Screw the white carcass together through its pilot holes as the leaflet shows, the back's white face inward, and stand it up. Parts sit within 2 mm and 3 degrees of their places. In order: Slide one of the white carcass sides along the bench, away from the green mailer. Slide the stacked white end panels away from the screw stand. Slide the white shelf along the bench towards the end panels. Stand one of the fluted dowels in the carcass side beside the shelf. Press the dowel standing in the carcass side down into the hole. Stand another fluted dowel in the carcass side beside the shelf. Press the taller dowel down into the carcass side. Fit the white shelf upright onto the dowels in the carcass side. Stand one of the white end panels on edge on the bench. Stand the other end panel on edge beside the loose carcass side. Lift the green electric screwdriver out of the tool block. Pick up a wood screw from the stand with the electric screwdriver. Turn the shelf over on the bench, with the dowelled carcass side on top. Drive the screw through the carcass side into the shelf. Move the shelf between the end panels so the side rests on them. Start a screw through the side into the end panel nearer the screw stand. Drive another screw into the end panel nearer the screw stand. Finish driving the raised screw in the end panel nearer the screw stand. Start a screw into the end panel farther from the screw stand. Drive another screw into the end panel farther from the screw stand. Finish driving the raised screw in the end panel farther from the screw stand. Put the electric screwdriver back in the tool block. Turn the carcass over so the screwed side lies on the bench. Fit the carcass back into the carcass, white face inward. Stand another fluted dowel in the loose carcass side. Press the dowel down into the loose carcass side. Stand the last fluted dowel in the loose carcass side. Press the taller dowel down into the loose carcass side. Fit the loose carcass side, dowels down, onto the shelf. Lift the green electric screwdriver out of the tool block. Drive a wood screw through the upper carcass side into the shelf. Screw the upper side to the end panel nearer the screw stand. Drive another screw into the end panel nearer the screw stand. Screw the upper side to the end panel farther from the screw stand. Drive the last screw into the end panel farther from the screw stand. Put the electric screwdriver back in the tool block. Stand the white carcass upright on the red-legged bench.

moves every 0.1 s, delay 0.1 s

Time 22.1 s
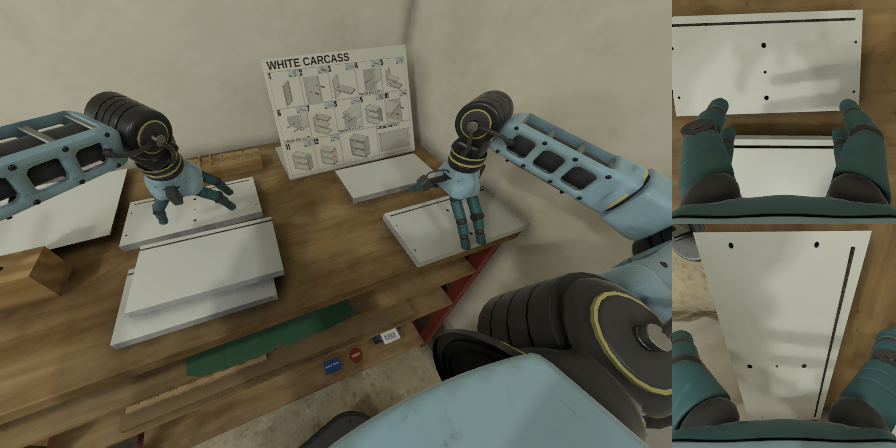C546 R561599352500600500465500594112t519407614i519593614m481593614r481407614e611559295 L430589351488593535595500532111t519566631i519434631m481434631r481566631e417532258 E465546

L499499498
hold
L499498497
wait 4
L500505499
L500510499
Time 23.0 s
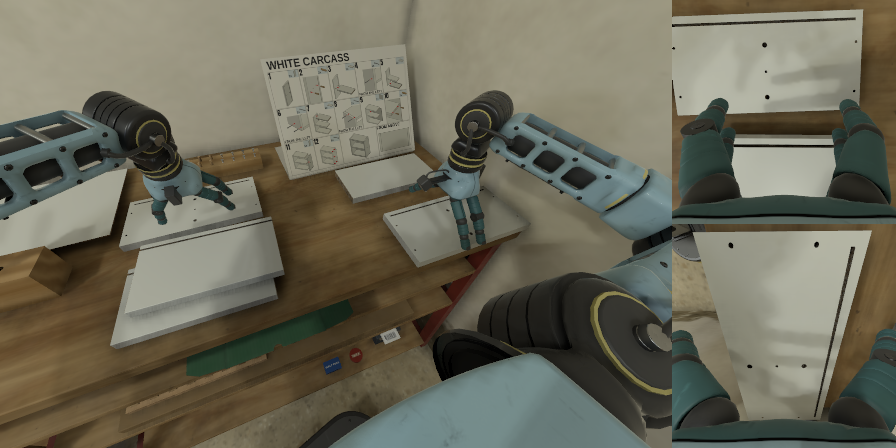C546 R561599352500600500465500594112t519407614i519593614m481593614r481407614e611559295 L430589351488593535595500532111t519566631i519434631m481434631r481566631e416532257 E465546

L499517499
L499520499
L500521499
L500520499e501506502
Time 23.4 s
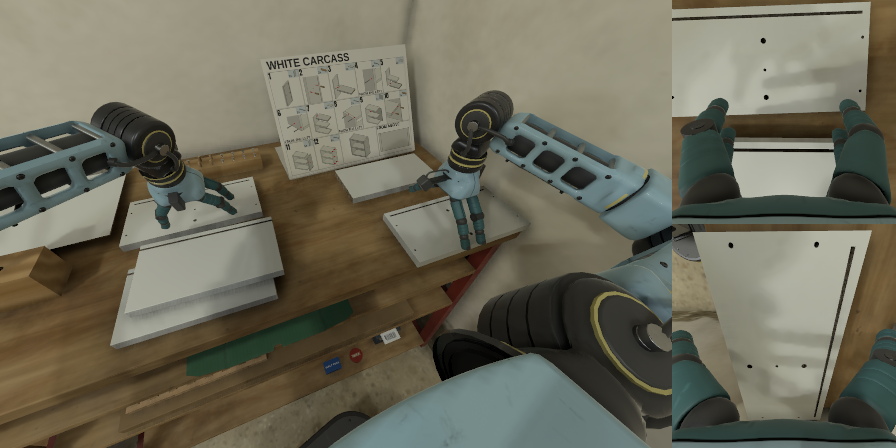C546 R561599352500600500465500594112t519407614i519593614m481593614r481407614e611559295 L429593351488593535595500532111t519566631i519434631m481434631r481566631e416534258 E465546

L500517498
L500512498
L501507493
L501503487
